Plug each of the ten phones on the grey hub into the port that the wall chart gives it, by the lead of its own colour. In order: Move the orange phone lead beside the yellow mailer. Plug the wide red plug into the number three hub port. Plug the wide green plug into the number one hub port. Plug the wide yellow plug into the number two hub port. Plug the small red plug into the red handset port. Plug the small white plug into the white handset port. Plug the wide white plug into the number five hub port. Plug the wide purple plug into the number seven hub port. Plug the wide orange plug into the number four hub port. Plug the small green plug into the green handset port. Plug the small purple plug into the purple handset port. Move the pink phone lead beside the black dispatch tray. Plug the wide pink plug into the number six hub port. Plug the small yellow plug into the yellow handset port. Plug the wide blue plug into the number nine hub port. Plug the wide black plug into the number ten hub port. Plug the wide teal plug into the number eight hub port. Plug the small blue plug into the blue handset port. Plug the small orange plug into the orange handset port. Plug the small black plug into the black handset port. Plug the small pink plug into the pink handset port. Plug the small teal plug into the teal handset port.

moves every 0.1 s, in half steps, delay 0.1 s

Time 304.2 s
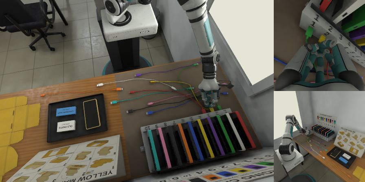C567 R596686309511563423402521503000t500490648i517493644m506501647r499508650l493499651e530573395

hold
hold
R499496494t500507496i498502499m494497497r504488495l511503495
R498496500t500498498i502501500m500506499r498498498l501499498
R499496502t500487500i506499502m507515500r490508498l488495498
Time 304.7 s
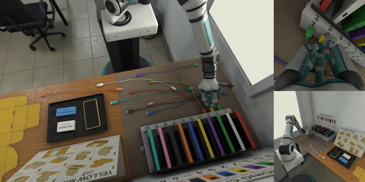C567 R596686309511562423402521503001t500490648i517493644m506501647r499508650l493499651e530573396

R499496502t500484500i507499502m511521501r488511496l484494496
R497496503t500485500m509519500r488511497l483494497
R497496505t500493499m505510500r492508498l488496498
R498492507t500499499l492498499
